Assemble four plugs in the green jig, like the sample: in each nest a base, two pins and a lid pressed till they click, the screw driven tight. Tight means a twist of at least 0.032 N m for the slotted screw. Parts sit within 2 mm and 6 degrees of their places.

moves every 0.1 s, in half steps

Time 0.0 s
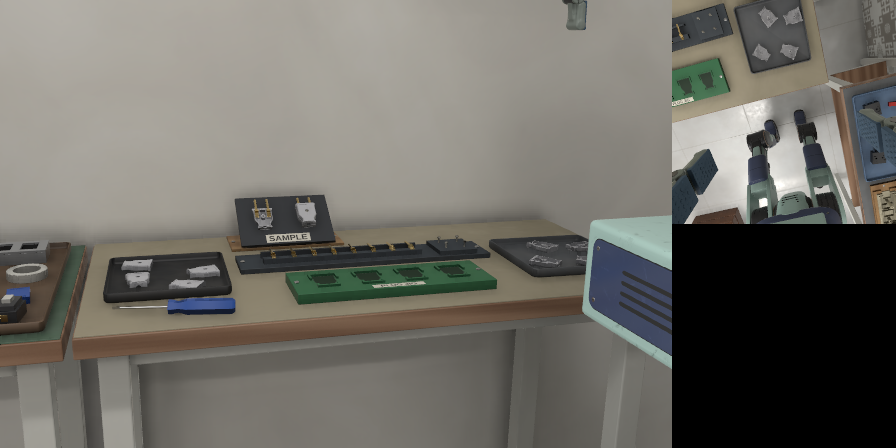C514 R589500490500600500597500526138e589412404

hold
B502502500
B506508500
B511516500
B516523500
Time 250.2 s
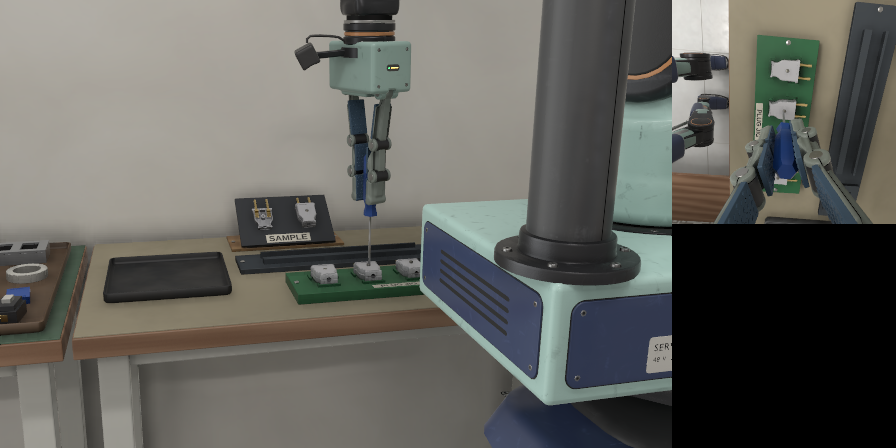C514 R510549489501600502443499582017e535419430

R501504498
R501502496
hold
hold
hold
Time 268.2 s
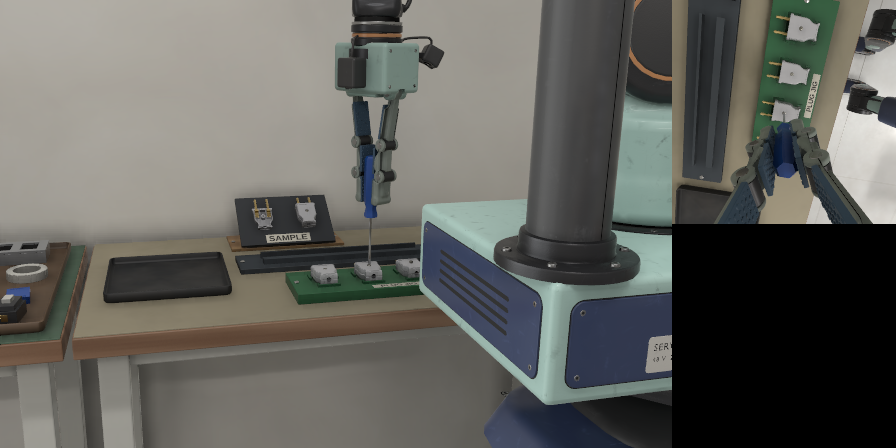C514 R511549490499600499560499420017e510429419

R500492500501516498500
R499492502500454500500
R498496501500406500500
R497500503500384500500e539480518
R496500501498382499500
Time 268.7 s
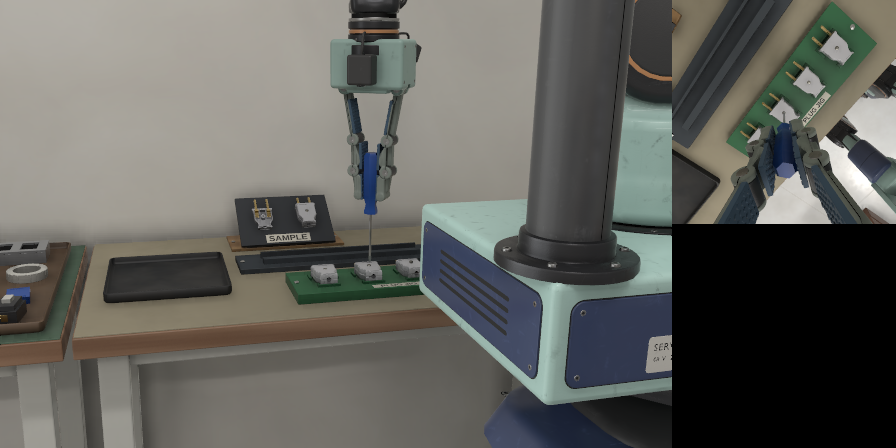C514 R510548490501600499596499473016e515426421

R494500500498380499500
R494500498498380499500e535484516
R496500499500380500500
R497500497500380500500e530486512
R497500497499380502500
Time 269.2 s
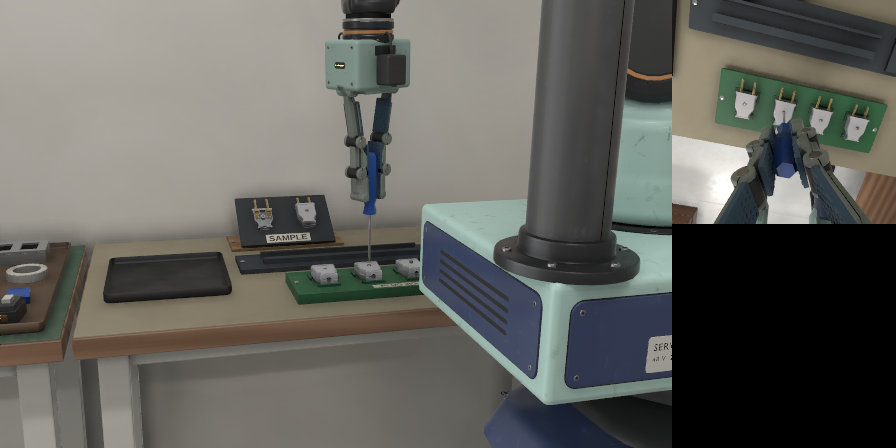C514 R509548490501600500566499575016e524422425

R497500495498382499500
R499500496498382499500
R500500494500380500500e527492507
R502502494500380500500
R503502497500386500500
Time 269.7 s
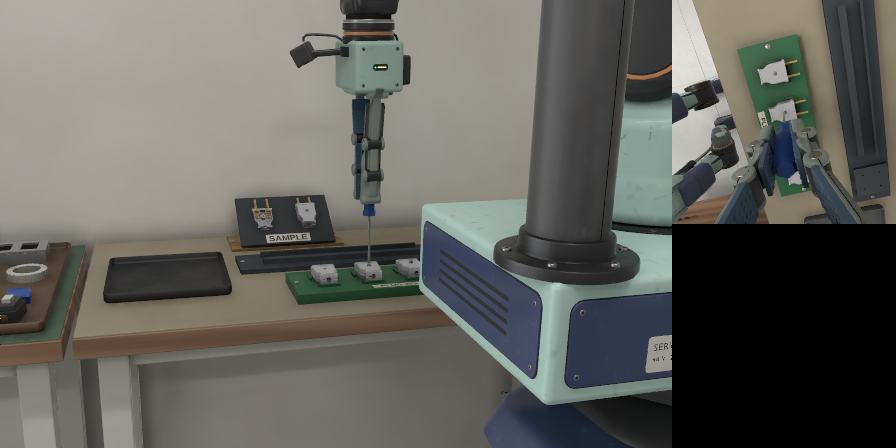C514 R509549488501600501461499592016e532419428

R502502499500416500500
R502504499500452500500
R499504502
R498502506500498500500
R499502504500514500500
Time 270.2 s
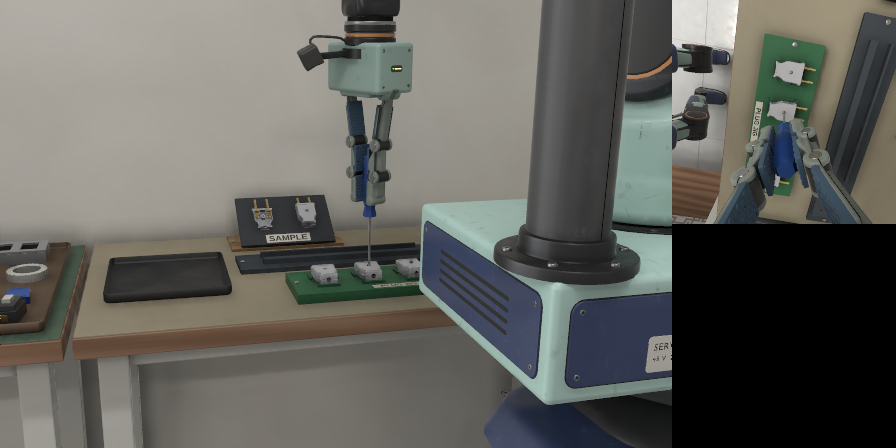C514 R510549489500600501436499577016e535419430

R500502500500522500500
R501502498500516500500
hold
R500500500
hold
R500502500500508500500
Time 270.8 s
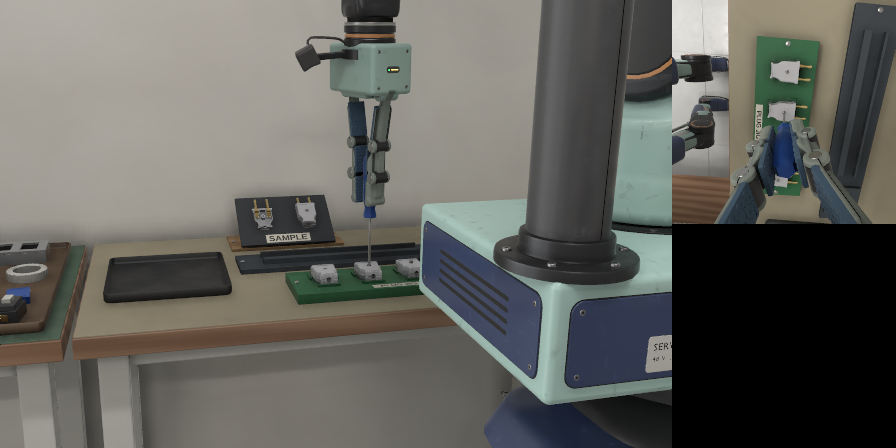C514 R510549489501600501443500582016e534419430

R499502502500550500500e484504492
R501502504500594500500
R501502504500616500500
R501502502502620501500
R501502502502620501500e467510485
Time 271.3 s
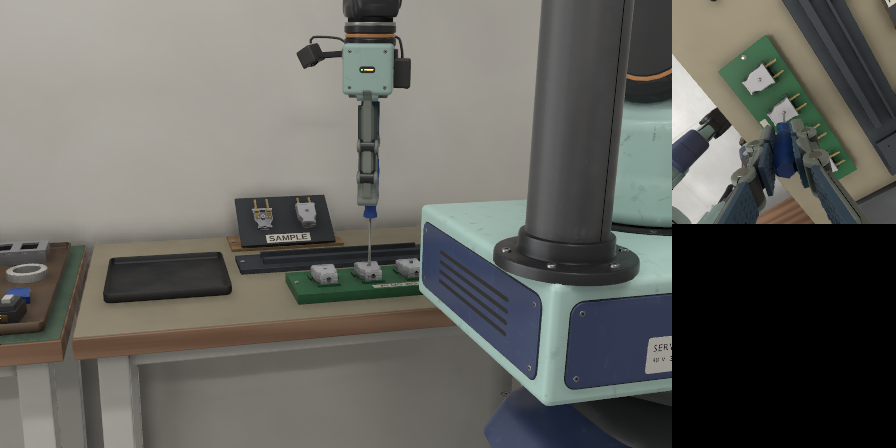C514 R510549489500600500521500598016e529420428

R501502502500620500500
R503502505500622500500
R503502503501622498500
R504502501502622499500e460516481
R504502501502622499500
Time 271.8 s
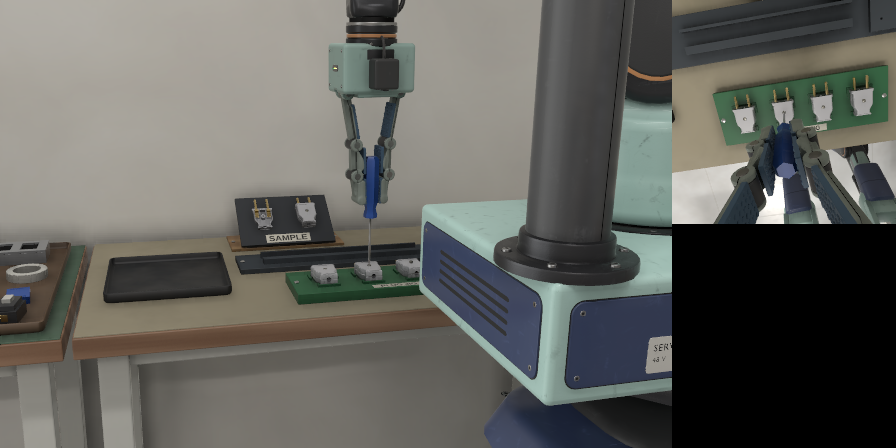C514 R510549490500600500597500525016e520424424

R504502501502622499500
R504502501500620500500e454524479
R504502499500620500500
R504500499501614498500
R502496499501570498500
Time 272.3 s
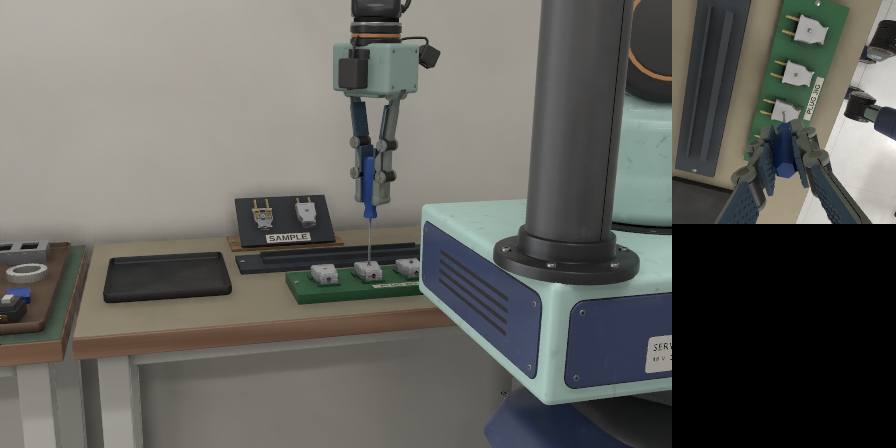C514 R511549490500600499565500424016e509429419

R500492500501516498500
R500492500501454498500
R498496501500404500500e534478513
R497500503500384500500
R495500503498382499500
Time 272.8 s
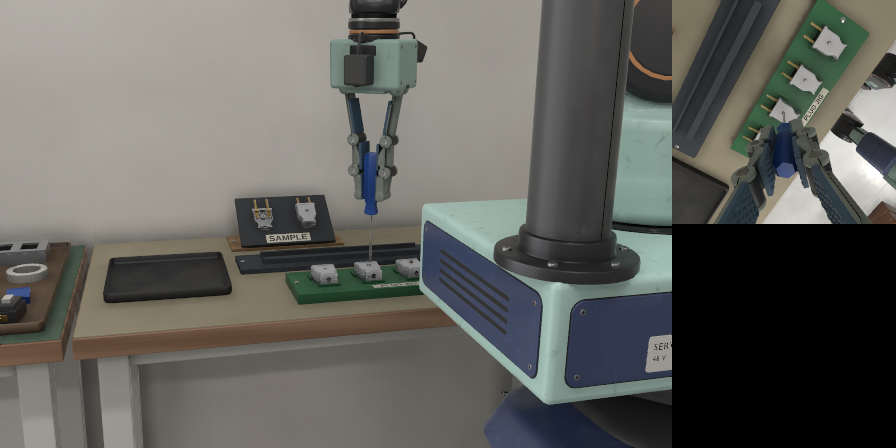C514 R511548490501600500593499462016e514426420

R496500501498380499500
R496500499500380500500e537484516
R497500497499382502500
R497500497498382499500
R497500497498380499500e530490512
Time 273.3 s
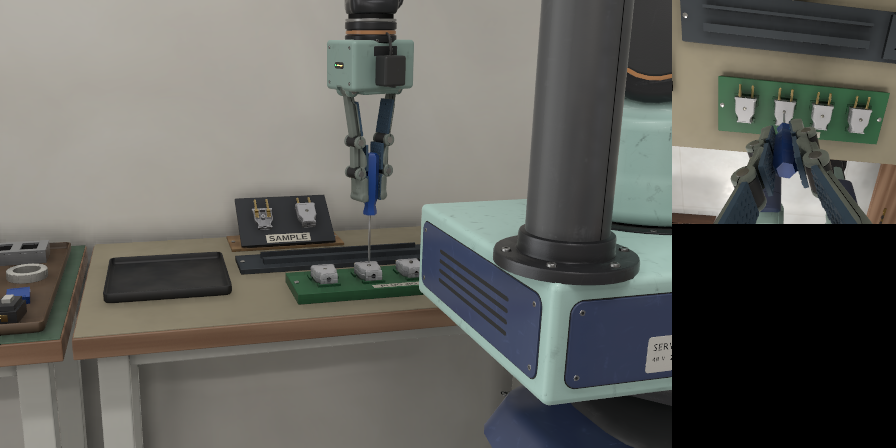C514 R510548490501600500574499567016e525422425

R497500497500380500500
R500500494500378500500
R502500494500382500500
R501502496500380500500e522494510
R501502496500386500500
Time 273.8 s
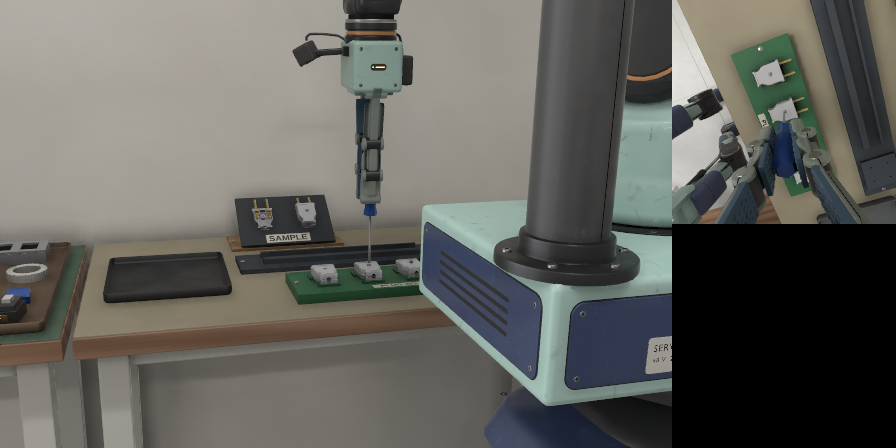C514 R510549489500600501472499596016e533419428

R501504496498416499500
R502504501500452500500
R499502504500480500500
R498502506500498500500
R499502504500512500500
